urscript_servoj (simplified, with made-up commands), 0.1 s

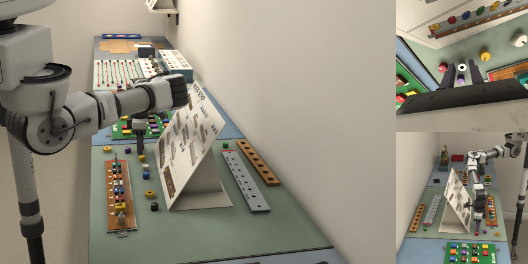R joints -46 90 -106 73 -85 75 112, 331 603 27, 0 -1 -100, 10 -99 1, 32. Torso joints 673. Base. Camera 570 -756 670, -2 92 -39, 100 4 4
servoj([-0.8003, 1.5693, -1.8515, 1.2777, -1.4849, 1.3059, 1.9617])
rq_move(182)
set_torso([0.673])
set_base([0.000, 0.000, 0.0000])

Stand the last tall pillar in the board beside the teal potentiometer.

servoj([-0.8021, 1.5617, -1.8570, 1.2746, -1.4922, 1.2970, 1.9633])
